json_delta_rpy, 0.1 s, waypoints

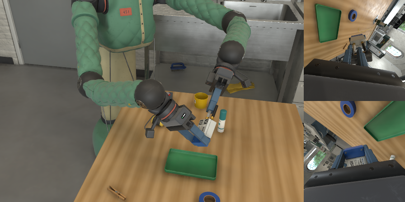R 1124 -266 155, 53 53 -66, -79 3 -61, 54. L 1065 -183 211, 44 -69 -58, 54 -32 78, 17. Camera 1659 -738 747, -73 42 -54, 50 87 0

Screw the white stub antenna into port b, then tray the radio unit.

{"right": {"position": {"x": 0.2, "y": 0.1, "z": 0.6}, "rotation": {"roll": 0.0, "pitch": 0.1, "yaw": 0.4}, "grip": 0.40}, "left": {"position": {"x": -0.7, "y": -0.2, "z": -0.4}, "rotation": {"roll": -12.4, "pitch": 29.9, "yaw": 20.3}}}
